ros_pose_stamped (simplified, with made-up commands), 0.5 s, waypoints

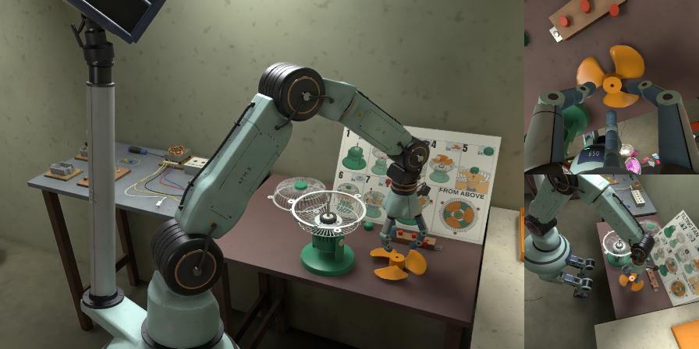R 469 -205 79, 1 1 -100, -67 -74 -1, 53, tips 0 -34 147, 30 17 147, -30 17 147. Base. Camera -505 -633 797, 66 60 -45, 65 -76 -5
pose: {position: {x: 0.4692, y: -0.2054, z: 0.0790}, orientation: {x: -0.934, y: 0.358, z: -0.002, w: 0.004}}
gripper: {position: 0.0527}
thumb: {thumb_x: 0.0000, thumb_y: -0.0344, thumb_z: 0.1468}
index: {index_x: 0.0298, index_y: 0.0174, index_z: 0.1468}
middle: {middle_x: -0.0296, middle_y: 0.0169, middle_z: 0.1470}
base: {forward: 0.0000, left: 0.0000, turn_left: 0.000}

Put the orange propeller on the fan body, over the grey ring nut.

pose: {position: {x: 0.4698, y: -0.2056, z: 0.0284}, orientation: {x: -0.934, y: 0.356, z: -0.002, w: 0.000}}
gripper: {position: 0.0524}
thumb: {thumb_x: 0.0000, thumb_y: -0.0341, thumb_z: 0.1465}
index: {index_x: 0.0292, index_y: 0.0174, index_z: 0.1472}
middle: {middle_x: -0.0294, middle_y: 0.0173, middle_z: 0.1471}
base: {forward: 0.0001, left: 0.0000, turn_left: 0.000}
